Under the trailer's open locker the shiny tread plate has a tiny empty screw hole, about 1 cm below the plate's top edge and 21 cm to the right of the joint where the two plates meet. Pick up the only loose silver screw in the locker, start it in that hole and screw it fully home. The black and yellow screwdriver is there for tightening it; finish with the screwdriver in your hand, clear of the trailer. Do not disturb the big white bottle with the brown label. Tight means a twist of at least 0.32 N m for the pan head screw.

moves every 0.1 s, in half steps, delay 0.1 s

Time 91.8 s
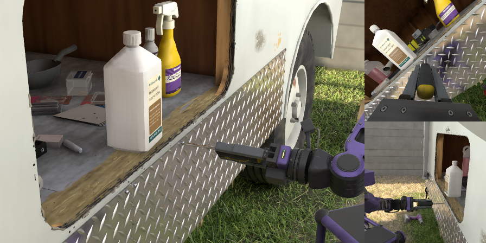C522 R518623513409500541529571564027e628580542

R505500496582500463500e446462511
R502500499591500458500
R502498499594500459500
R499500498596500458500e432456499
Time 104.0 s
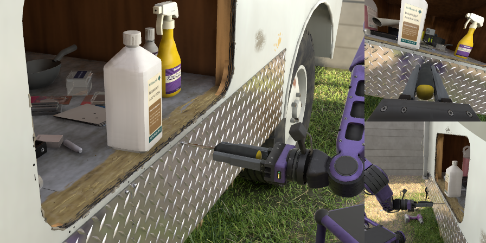C522 R517623513409500541541485590027e608566544

R498498501523500490500
R504498499530500487500
R514498495530500487500
R529498485518500491500
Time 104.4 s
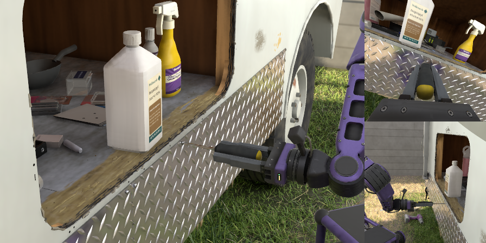C522 R518623513409500541539470587027e606564544

R546498481
R562498473
R573500467e514518499
R570500470
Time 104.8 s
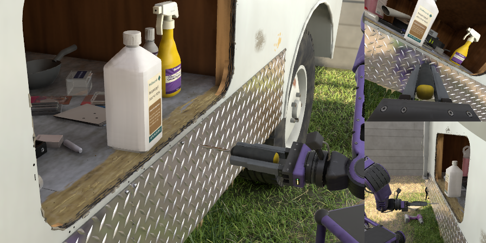C522 R527623509409501541538461584027e607564545

R556500475e527524499
R535498486e536522501
R515500494e530518500
R503500498
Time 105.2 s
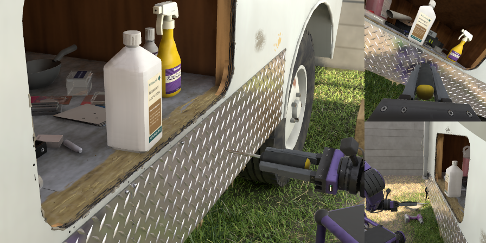C522 R540623503409500541538461584027e614570545

hold
hold
hold
hold
